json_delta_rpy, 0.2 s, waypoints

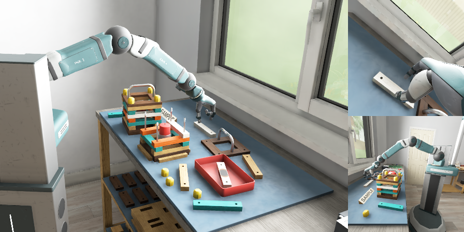R 489 -613 74, 9 -1 -100, 47 -88 5, 27, tips 15 18 125, 15 75 125, 6 44 74. Base. Camera -1038 -483 714, 92 1 -38, 2 -100 3

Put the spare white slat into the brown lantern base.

{"arm": {"position": {"x": 0.3, "y": 0.5, "z": -8.7}, "rotation": {"roll": -0.1, "pitch": -0.2, "yaw": 0.0}, "thumb": {"thumb_x": -0.1, "thumb_y": 0.2, "thumb_z": 0.0}, "index": {"index_x": 0.0, "index_y": -0.3, "index_z": 0.0}, "middle": {"middle_x": 0.5, "middle_y": 0.4, "middle_z": -0.4}}}
